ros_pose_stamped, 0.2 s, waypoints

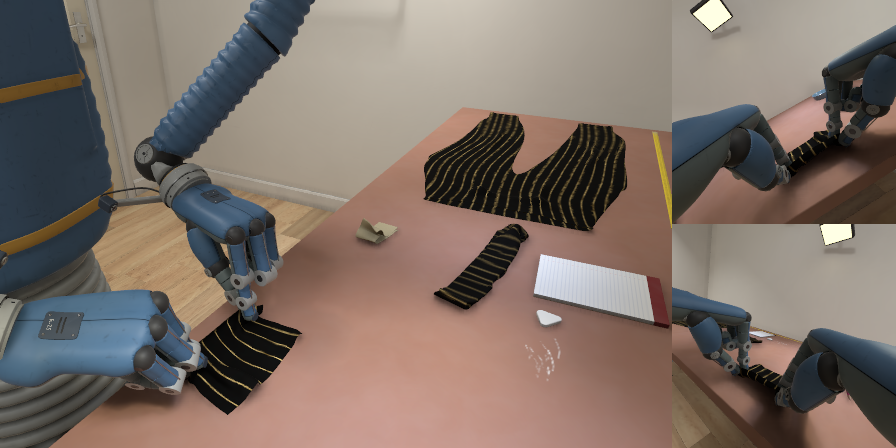R 528 -44 35, 21 53 -82, 85 31 42, 0, tips 25 60 199, 31 82 200, 11 72 101, -18 69 90. L 527 101 35, 41 -14 -90, -90 8 -42, 0, tips 19 -59 199, 33 -77 199, 11 -72 101, -18 -69 90. Camera 952 -403 521, -42 78 -46, 88 47 0
right_pose: {position: {x: 0.5281, y: -0.0435, z: 0.0349}, orientation: {x: -0.507, y: -0.808, z: -0.294, w: 0.052}}
right_gripper: {position: 0.0000}
right_thumb: {thumb_x: 0.0250, thumb_y: 0.0601, thumb_z: 0.1993}
right_index: {index_x: 0.0311, index_y: 0.0820, index_z: 0.1999}
right_middle: {middle_x: 0.0110, middle_y: 0.0722, middle_z: 0.1009}
right_ring: {ring_x: -0.0184, ring_y: 0.0689, ring_z: 0.0903}
left_pose: {position: {x: 0.5266, y: 0.1007, z: 0.0349}, orientation: {x: -0.651, y: 0.726, z: -0.193, w: 0.108}}
left_gripper: {position: 0.0000}
left_thumb: {thumb_x: 0.0189, thumb_y: -0.0593, thumb_z: 0.1985}
left_index: {index_x: 0.0326, index_y: -0.0772, index_z: 0.1986}
left_middle: {middle_x: 0.0110, middle_y: -0.0721, middle_z: 0.1013}
left_ring: {ring_x: -0.0184, ring_y: -0.0693, ring_z: 0.0901}

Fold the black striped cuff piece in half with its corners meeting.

right_pose: {position: {x: 0.5313, y: -0.0441, z: 0.0426}, orientation: {x: -0.521, y: -0.803, z: -0.282, w: 0.061}}
right_thumb: {thumb_x: 0.0278, thumb_y: 0.0759, thumb_z: 0.1951}
right_index: {index_x: 0.0324, index_y: 0.0721, index_z: 0.1971}
right_middle: {middle_x: 0.0110, middle_y: 0.0717, middle_z: 0.1017}
right_ring: {ring_x: -0.0191, ring_y: 0.0681, ring_z: 0.0900}
left_pose: {position: {x: 0.5293, y: 0.1006, z: 0.0421}, orientation: {x: -0.656, y: 0.727, z: -0.179, w: 0.095}}
left_thumb: {thumb_x: 0.0277, thumb_y: -0.0786, thumb_z: 0.1933}
left_index: {index_x: 0.0334, index_y: -0.0680, index_z: 0.1951}
left_middle: {middle_x: 0.0110, middle_y: -0.0719, middle_z: 0.1012}
left_ring: {ring_x: -0.0184, ring_y: -0.0689, ring_z: 0.0904}
